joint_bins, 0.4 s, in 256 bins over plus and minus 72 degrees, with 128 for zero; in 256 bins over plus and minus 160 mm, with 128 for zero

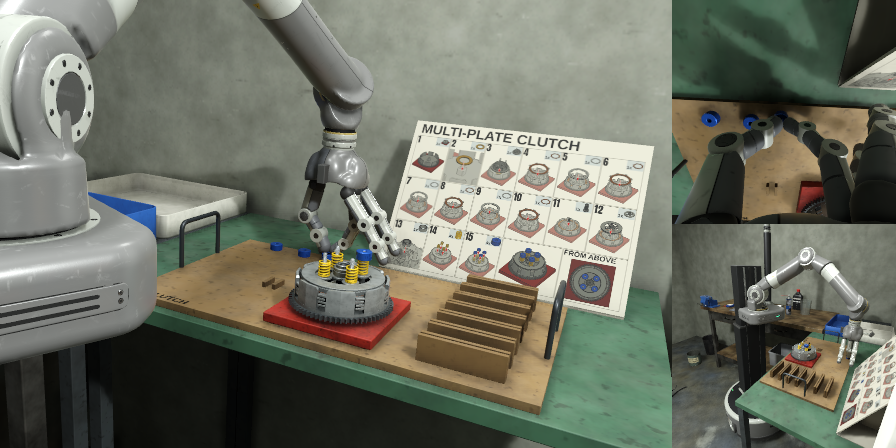R joints -40 51 -28 84 11 61 54, 649 238 45, 0 1 -100, 39 -92 0, 0, tips 0 -14 176, 30 113 166, 0 9 178, -30 113 166. Torso joints 782. Camera -69 -545 360, 66 71 -25, 74 -66 7

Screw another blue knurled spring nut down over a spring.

128 126 128 129 126 130 126 0 128 128 128 128 125 130 128 128 128 128 125 130 128
